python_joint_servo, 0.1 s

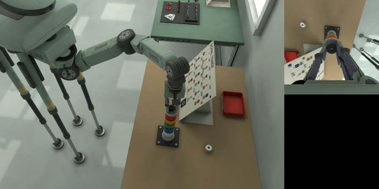R joints -37 114 84 65 70 105 33, 818 19 284, 0 0 -100, -90 -43 0, 28. Torso joints 616. Base. Camera 1019 -577 1147, -32 53 -78, 87 49 -2
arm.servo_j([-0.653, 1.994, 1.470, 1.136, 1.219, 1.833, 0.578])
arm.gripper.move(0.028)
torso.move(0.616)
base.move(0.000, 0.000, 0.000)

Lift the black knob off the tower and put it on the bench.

arm.servo_j([-0.657, 2.024, 1.512, 1.143, 1.180, 1.802, 0.087])
arm.gripper.move(0.022)
